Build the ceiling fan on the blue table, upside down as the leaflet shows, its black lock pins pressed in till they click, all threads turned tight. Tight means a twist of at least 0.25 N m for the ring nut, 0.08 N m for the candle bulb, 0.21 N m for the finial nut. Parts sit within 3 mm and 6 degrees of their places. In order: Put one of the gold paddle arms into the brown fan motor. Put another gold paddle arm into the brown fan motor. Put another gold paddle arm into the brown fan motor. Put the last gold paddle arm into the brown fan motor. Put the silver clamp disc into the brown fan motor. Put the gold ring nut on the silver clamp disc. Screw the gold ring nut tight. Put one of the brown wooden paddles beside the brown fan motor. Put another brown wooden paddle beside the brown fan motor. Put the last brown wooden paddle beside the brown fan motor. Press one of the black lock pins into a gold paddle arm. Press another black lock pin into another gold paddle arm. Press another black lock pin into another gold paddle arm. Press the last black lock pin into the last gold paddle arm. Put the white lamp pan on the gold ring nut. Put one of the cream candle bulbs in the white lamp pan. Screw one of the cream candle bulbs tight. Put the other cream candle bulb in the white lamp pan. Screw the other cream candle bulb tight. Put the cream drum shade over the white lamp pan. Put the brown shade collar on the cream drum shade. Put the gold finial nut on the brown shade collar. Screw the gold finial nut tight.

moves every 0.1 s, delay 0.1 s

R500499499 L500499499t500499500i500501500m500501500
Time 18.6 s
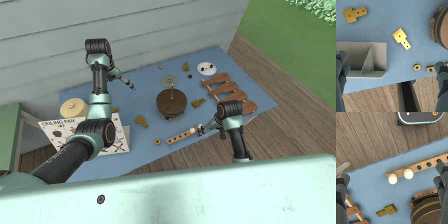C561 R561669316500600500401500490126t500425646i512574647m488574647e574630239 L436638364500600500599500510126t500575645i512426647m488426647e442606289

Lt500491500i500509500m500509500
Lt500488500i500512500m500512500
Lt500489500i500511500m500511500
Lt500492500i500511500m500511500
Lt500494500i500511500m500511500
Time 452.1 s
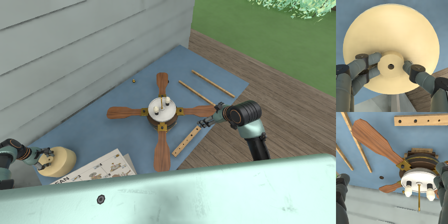C560 R555646330485587547429523433126t500425646i512574647m488574647e590625234 L329702286500600500526500403031t500524645i512477646m488476646e383604242

L501492499
L500486499
L501479499
L501471499
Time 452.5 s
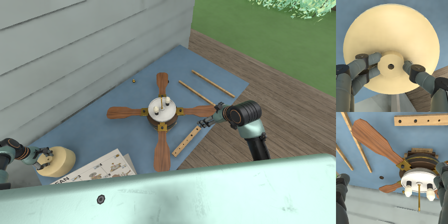C561 R555646330485587547429523433126t500425646i512574647m488574647e590625233 L329698286499600500526500403031t500524645i512477646m488476646e381602236

L502464501499501499500
L503457505498504498500
L505453509496506497500
L508448516496509496500
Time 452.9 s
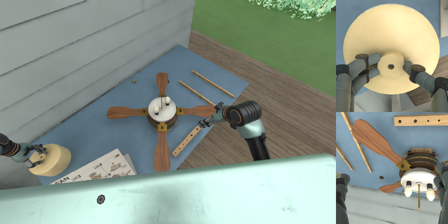C560 R556646330485587547429523433126t500425646i512574647m488574647e590625234 L330683288501600498522497402031t500524645i512477646m488476646e375594231

L511444523497511495500
L514442525498513496500
L516443525499513497500
L516440524500514498500
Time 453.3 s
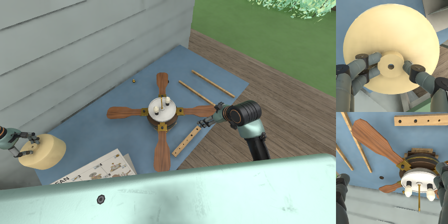C561 R556646330485587547429523433126t500425646i512574647m488574647e590625233 L335659297506600493504492400031t500524645i512477646m488476646e371586234

L515441522501514499500
L516440521502514500500
L517443519503513501500
L517443517504513502500
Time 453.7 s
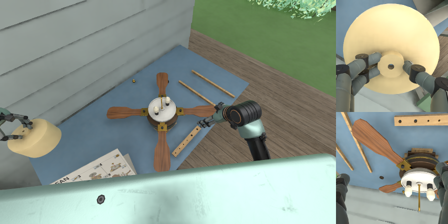C561 R556646330485587547429523433126t500425646i512574647m488574647e590625233 L341634307505600493483494402031t500524645i512477646m488476646e368580238

L516447515505513502500
L513459511504510502500
L509470507503507502500
L505485503
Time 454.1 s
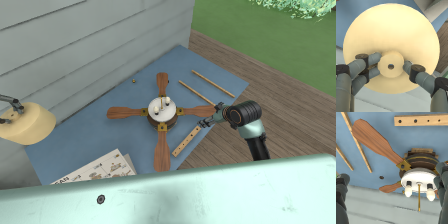C561 R555646330485587547429523433126t500425646i512574647m488574647e590625233 L346614314500600499467499406031t500524645i512477646m488476646e366576240

L502494500501501500500
hold
hold
hold
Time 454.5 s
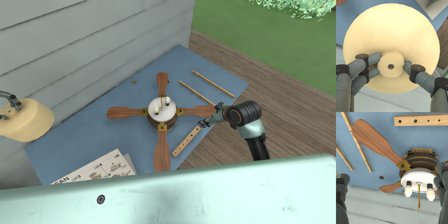C561 R555646330485587547429523433126t500425646i512574647m488574647e590625233 L347612315500600500465500406031t500524645i512477646m488476646e366575240

L502497499
B500498500
L502498499 B501494500
B503487500
